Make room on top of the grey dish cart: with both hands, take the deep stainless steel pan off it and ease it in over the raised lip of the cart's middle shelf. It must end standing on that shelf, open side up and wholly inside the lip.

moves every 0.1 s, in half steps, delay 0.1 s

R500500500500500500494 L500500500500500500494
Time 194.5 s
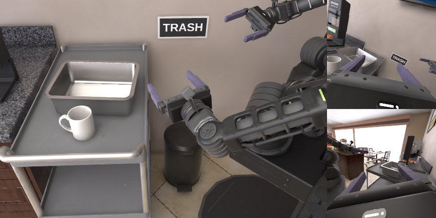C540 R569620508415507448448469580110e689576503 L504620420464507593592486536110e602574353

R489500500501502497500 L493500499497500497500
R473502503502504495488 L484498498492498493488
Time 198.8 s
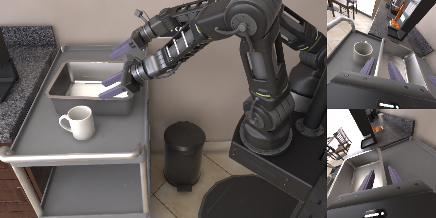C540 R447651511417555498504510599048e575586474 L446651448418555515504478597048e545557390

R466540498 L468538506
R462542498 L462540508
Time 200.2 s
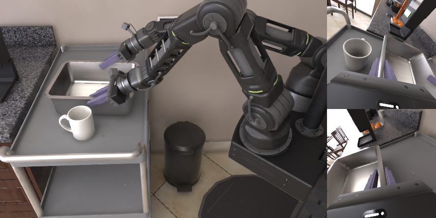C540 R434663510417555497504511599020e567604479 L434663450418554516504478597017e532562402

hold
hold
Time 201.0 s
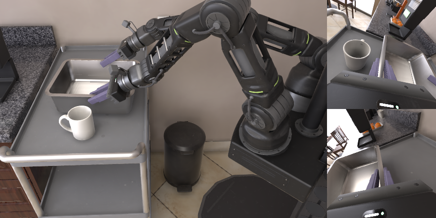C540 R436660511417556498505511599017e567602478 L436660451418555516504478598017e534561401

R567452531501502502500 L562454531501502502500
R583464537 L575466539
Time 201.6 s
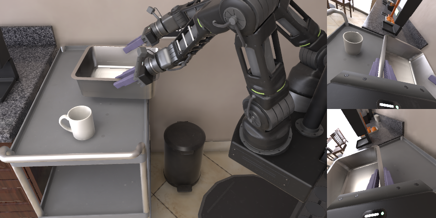C540 R462651524416555501507510599017e580579478 L460651463419555518507479597017e544556395

R596496538500500500500e543458518 L591496540
R596498538e541462519 L591496540
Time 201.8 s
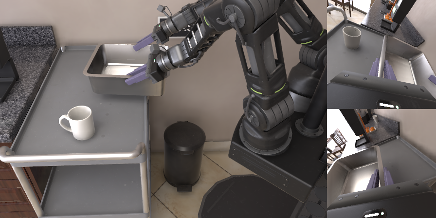C540 R474651529416555501508510599017e588571480 L472651469419555518507479597017e546556397

R596498538497500499500e540468521 L592494540
R597498535 L592494540
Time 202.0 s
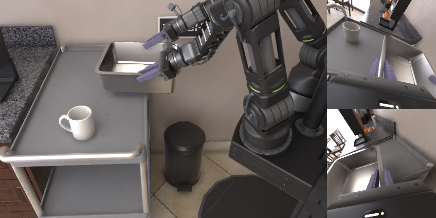C540 R482651533416555502508510599017e590569481 L480651472419555518508479597017e546555398

R597498535 L593496537
R596498533 L594494534
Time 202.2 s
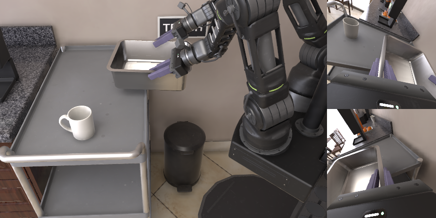C540 R493651537416555502509510599017e595565484 L490651476419556518508479597017e547555401

R596498533500498500500e543478522 L594496534
R595498532e539482520 L594496534
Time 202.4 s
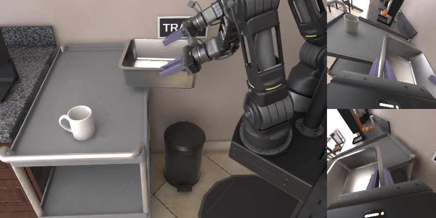C540 R503651541416555501508510599017e601562487 L501651480419555518508479597017e549555406

R592498529e541484523 L595496530
R590500525500496500500e542488525 L594498528503498501500
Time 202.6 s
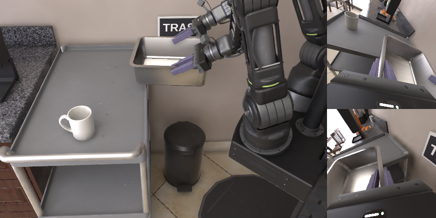C540 R516651545416555501508510599017e608559490 L514651484419555518507479598017e552554414

R579502524 L581500525503498501500e532504551
R563504518 L565504519503498501500e541502543
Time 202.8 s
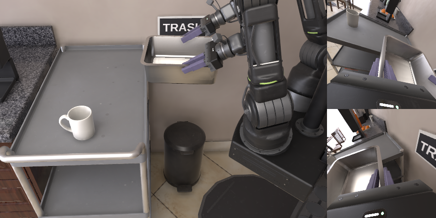C540 R523651548417555500507511599017e611558491 L521651487419555517506479598017e553555417

R543506509500498500500 L547506512e536502532
R526508504500498500500 L527506506e525504522
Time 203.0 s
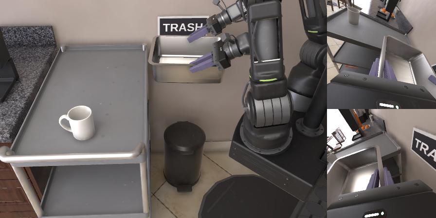C540 R529652550417555500507510599017e614557493 L528652489418555517506479598017e558555422

R511504500 L512502501e511504510
Le505502506
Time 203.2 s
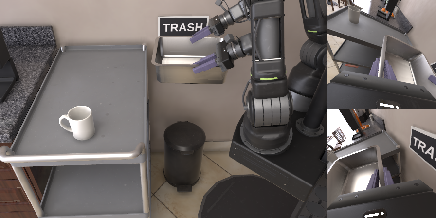C540 R532653550417555499506511599017e614558494 L530653489418555517506479598017e560555424

hold
L501496497501500502500
hold
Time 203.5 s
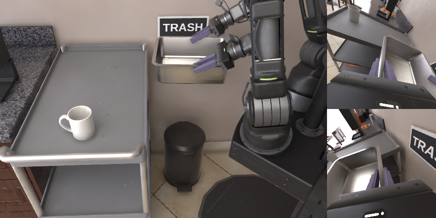C540 R532653550417555499506511599017e614558494 L530653489418555517505478597017e561555424

R503500497 L502502499
R503508497e501512502 L502508499e503512503
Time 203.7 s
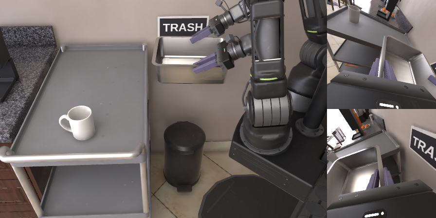C540 R532654550417555499506510599017e614558494 L530654490418555517505478597017e561555425

R501516497e503522501 L501516497e502522499
R501522497e503528501 L499522498e502528499
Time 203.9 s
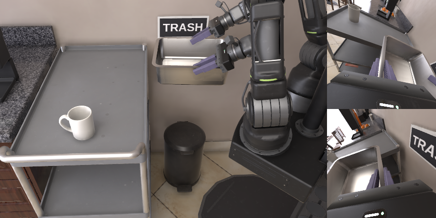C540 R532655550417555499506511599017e614559494 L530655489418555517505478597017e561556425

R501528497e500534500 L499528498e501534502
R502536495e498540501 L501536497e502540504
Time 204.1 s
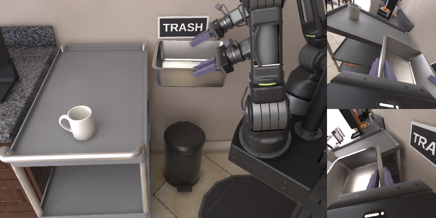C540 R532658550417555499506511599017e615562495 L530659490418555517506478597017e561559425

R501542497e495542504 L501544497e501542508
R501544497e494542505 L501544497e502542510
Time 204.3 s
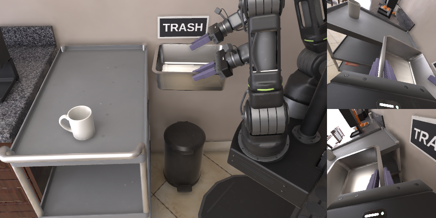C540 R532665550417555499506511599017e614569495 L530665489418555517505478597017e561566425

R501540497e497540503 L502540499501500502500e501540506
R503536497e500540500 L502536499e501540502
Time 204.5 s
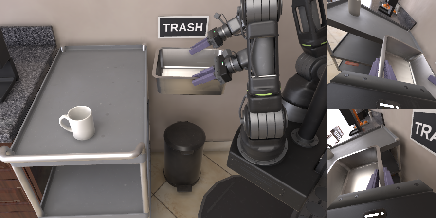C540 R531669550417555499506511599017e613571495 L530669489418555517505478597017e561568426

R503534497e502540499 L501534497e502540499
R501534497e500540500 L499534498e500540500
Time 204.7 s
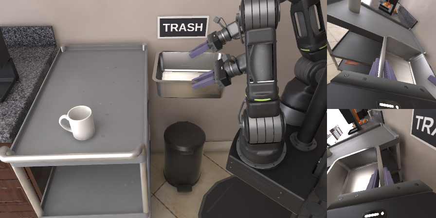C540 R532673550417555499506511599017e613575495 L530673489418555517505478597017e561573426

R501536497e498540501 L500536500e501540502
R501534497e500540500 L502536499e501540502
